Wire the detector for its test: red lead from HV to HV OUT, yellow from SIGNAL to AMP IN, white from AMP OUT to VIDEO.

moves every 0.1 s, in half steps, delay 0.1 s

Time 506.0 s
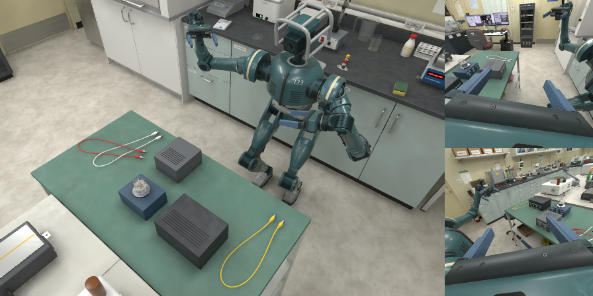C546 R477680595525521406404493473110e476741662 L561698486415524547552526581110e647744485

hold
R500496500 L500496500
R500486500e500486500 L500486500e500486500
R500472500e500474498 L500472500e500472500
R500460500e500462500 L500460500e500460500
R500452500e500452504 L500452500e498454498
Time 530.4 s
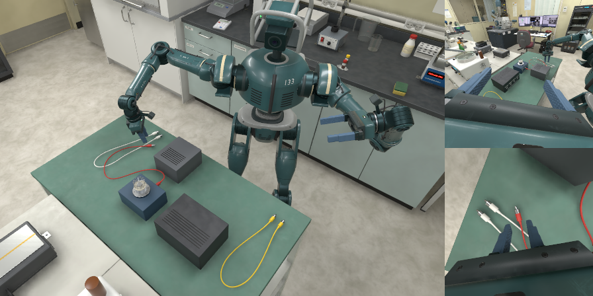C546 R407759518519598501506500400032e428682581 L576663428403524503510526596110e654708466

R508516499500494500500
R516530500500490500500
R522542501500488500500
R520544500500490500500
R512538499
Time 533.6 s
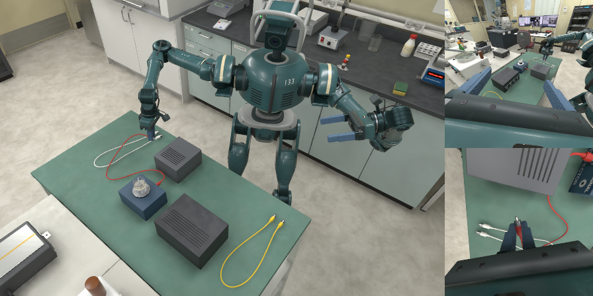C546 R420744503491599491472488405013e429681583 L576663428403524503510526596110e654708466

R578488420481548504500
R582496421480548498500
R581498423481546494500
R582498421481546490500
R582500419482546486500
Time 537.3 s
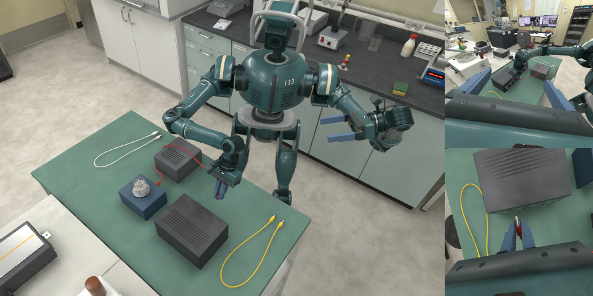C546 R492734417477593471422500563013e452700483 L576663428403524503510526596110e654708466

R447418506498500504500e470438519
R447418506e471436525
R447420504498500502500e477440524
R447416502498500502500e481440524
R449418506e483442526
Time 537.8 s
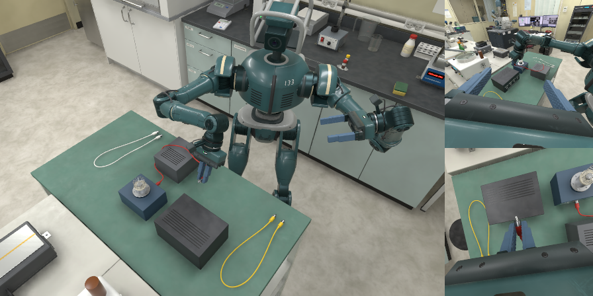C546 R478712419475592469422500563013e444684489 L576663428403524503510526596110e654709466

R449420506498500504500e490450521
R453426505e491452523
R457434503e496456520
R470454503
R482472500498500502500
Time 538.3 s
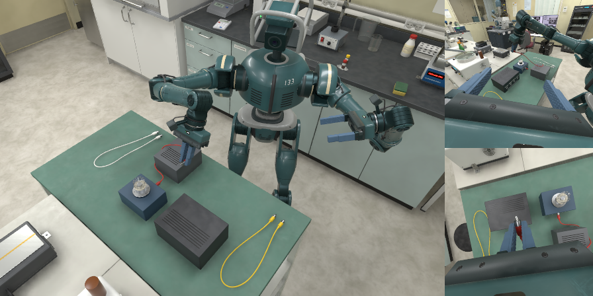C546 R465691420474591468422500563013e441670495 L576663428403524503510526596110e654708466

R492488499
hold
hold
hold
R490496499
R476492499
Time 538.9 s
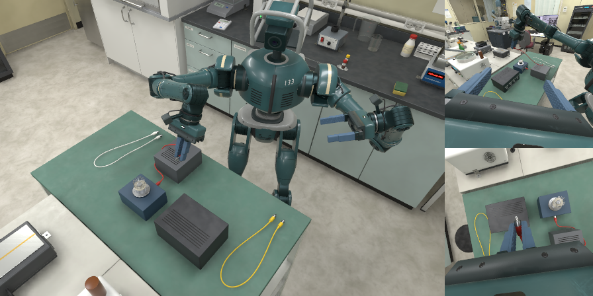C546 R462688421473590467422500563013e441669496 L576663428403524503510526596110e654708466

R454484501
R435478503
R423474501
R417474501
R417474501
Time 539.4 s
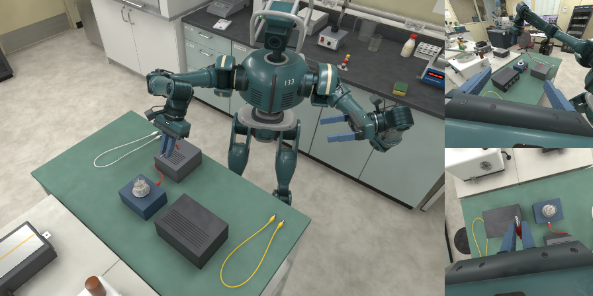C546 R449683421474591467422500563013e438668500 L576663428403524503510526596110e654708466

R417472501
R417472501
R417472501
R421474501
R427476502
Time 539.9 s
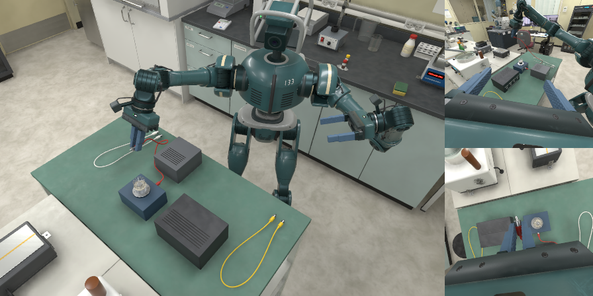C546 R426676421474591467422500563013e437666503 L576663428403524503510526596110e654708466

R445482502
R468488500
R486496498
R496498500
hold
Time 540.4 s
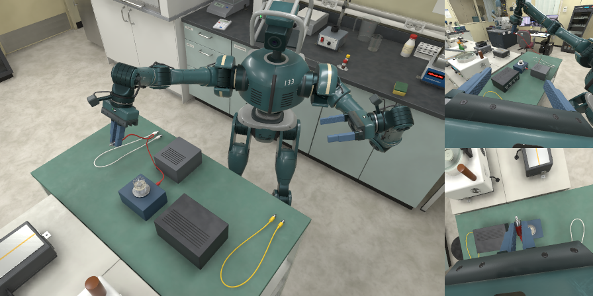C546 R414672422474591467422500563013e439663502 L576663428403524503510526596110e654708466

hold
hold
hold
R510504497
R525508495
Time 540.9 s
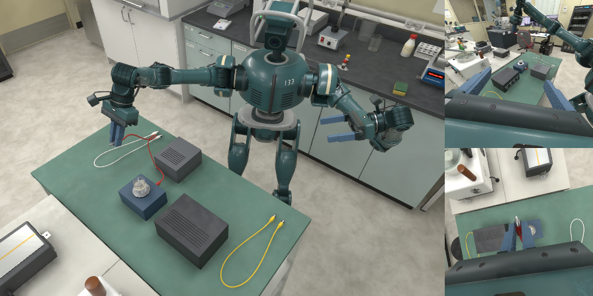C546 R414672422474591467422500563013e439663502 L576663428403524503510526596110e654708466

R550516490
R572524484
R591530480
R599532477
R603534478
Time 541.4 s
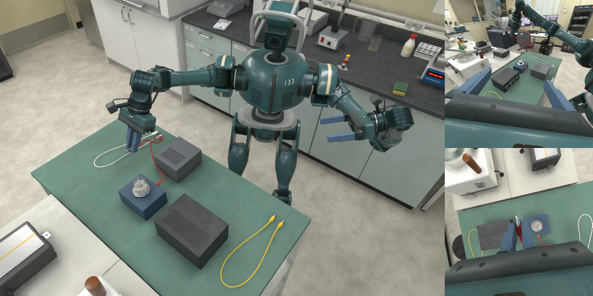C546 R429677418473590467422500563013e439666500 L576663428403524503510526596110e654708466

R603532478
R601532479e526502471
R603536480e530502467
R599542481e530508467
R597550483
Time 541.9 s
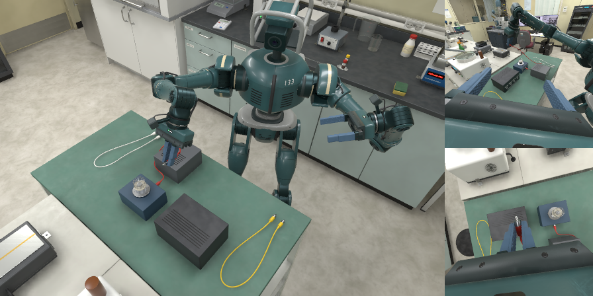C546 R456686412473590467422500563013e445668493 L576663428403524503510526596110e654708466

R592558488
R587564494
R583572499
R576578503
R570584506
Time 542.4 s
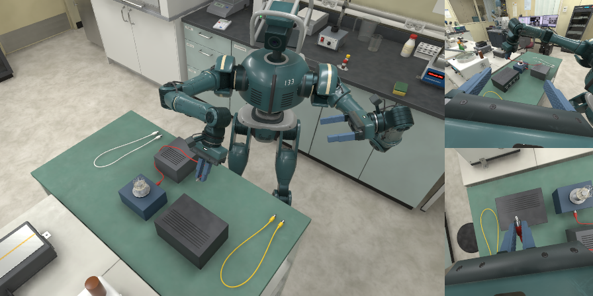C546 R481702409473590467422500563013e452673484 L576663428403524503510526596110e654708466

R563588509
R563590511
R559590511
R551596508
R542600505
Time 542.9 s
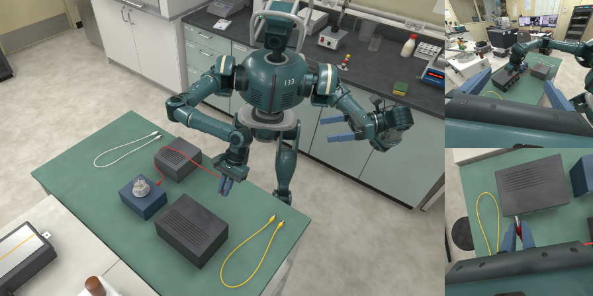C546 R498726411472590467422499563013e458684479 L576663428403524503510526596110e654708466

R524606501
R510606497
R497596490498502500500
R490582485
R490556485
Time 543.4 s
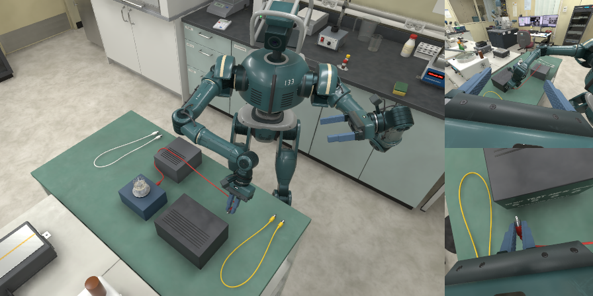C546 R504754411472590467423499563013e462697477 L576663428403524503510526596110e654708466

R493532489
R497514494
hold
hold
hold
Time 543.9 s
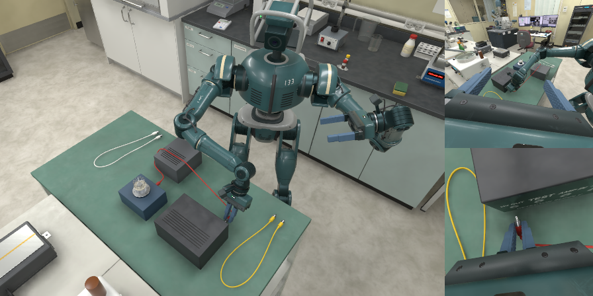C546 R502762409472590466423499563013e463702477 L576663428403524503510526596110e654708466

hold
R500500498502500496500
R500500498507500493500
R498502496514500487500
R499502494520500484500
R499502494522500480500
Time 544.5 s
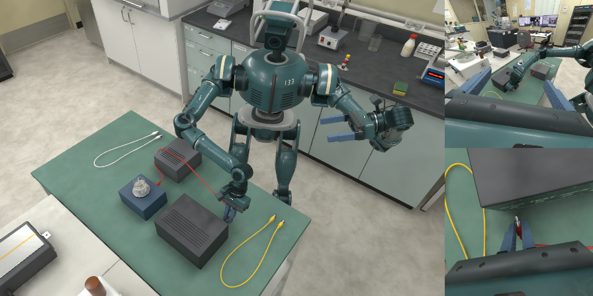C546 R501763408478594473422500563013e463702477 L576663428403524503510526596110e654708466

R499502494522500482500
R495502491513500489500
R495500491
R495500491
R495500489
